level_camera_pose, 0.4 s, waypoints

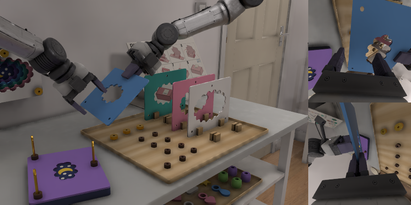R -78 196 910, -64 64 -41, 54 76 34, 4. L -181 249 844, 54 77 34, 65 -64 41, 75. Base. Camera 400, 0 29 96, 100 0 0
R481549477436564459554576534004 L455562461554577534565436541075 B500500500

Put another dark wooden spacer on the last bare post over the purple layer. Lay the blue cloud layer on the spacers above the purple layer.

R481549477436564459554577534000 L459569464554576535565435541071
